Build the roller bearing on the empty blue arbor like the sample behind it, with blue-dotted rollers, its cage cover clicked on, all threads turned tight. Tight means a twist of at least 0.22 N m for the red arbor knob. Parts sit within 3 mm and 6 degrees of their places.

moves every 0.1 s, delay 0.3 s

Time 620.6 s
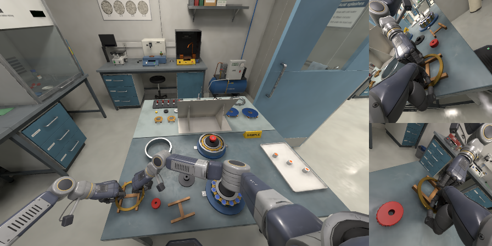C540 R448669312495600498406495466000t518536606i519555607m507544572r490541563l479539557e548609303 L420668302505600501406505466000t518463605i518442607m506457572r490460564l479461558e381593224

R503484499m500500497r500500497l500500498 L501485499m500500497l500500498e495489500
R510478500 L508478499t500493496m500500497r500500497l500500498e495488500
R519474500m500500497r500501497l500500498 L516474499m500500497l500500498e495488501
R531479500500501501500e530497502 L529479500500501500500e496492507
R542487501m500500497l500501498e539501496 L540487501i501509495m500500497r500499498l500499498e497496514
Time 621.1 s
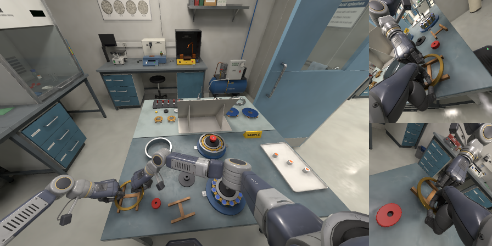C540 R450663312495600498406495466000t518536605i519555608m507544567r490540559l479540554e550608305 L421663302505600501406505466000t518463606i519443608m506456568r490460560l479460555e380590224

R547491501500501500500r499501498e541504491 L544491502500501500500e497499518
R547492501e539504488 L545491501e498499522
R546492501500501499500i501490495m500501499r499501499l500501499e538503486 L544491501500501500500m500499499r499499499l500499499
R546492500e537502484 L544491501
R547492500e536501482 L544491501501501500500
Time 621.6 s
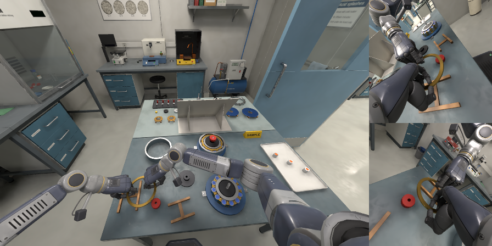C540 R470656313494600498405494468000t518536605i519555608m507544564r490542556l479541551e570608302 L441656303505600501406505467000t518463606i519443608m506456564r490459558l479459552e377587232

R547491501499501500500e534499480 L545491501m500499499r500499499
R547492501e533498478 L545491500500501500500
R547492501e531498478 L545491500500501500500
R547492501500501499500e529497477 L545491501
R546491501e527496476 L544491501500501500500
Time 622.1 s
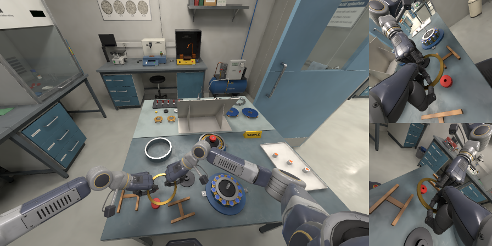C540 R492652314494600498405494470000t518536606i519555608m507545563r490542556l478541551e586609294 L462652304505600501405505469000t518463606i519443608m506455563r490458557l478458551e378588246

R546491501e525494476 L544491501
R546492501500501500500e523494475 L544491501
R547492501e522493475 L544491501501501500500
R547492500e519492477 L545492500
R546492501500501499500e517492478 L544492500500501500500
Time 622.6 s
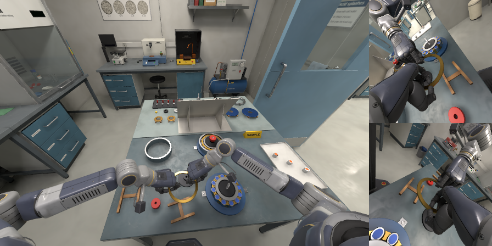C540 R516648314494600499404494471000t518536606i519555608m507545563r490542556l478541551e601608280 L487648305505600501404505471000t518463606i519443608m506455562r490458556l478458551e386592268

R546491501t500507497i502490494r500501500e515491479 L544491501
R546491501e514490480 L544491501
R546491501499501500500e512490482 L544491501501501500500
R546491501e511490484 L543491501
R544493501500501499500e510490485 L542492501t501494497i501510494r500499499
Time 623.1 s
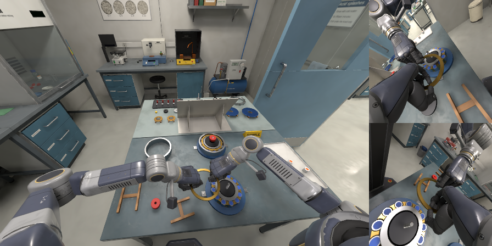C540 R540643315495600499404494473000t518536606i519555608m507545563r490543556l478541551e611604266 L511643306504600501404504473000t518463606i519443608m506455562r490458556l478458551e404598287

R540500501e507493487 L539500500500501499500
R534509501e503498490 L532509500
R521519500500500500500e499503494 L518519500
R508526500e496507497 L506526500
R501526500 L499526499
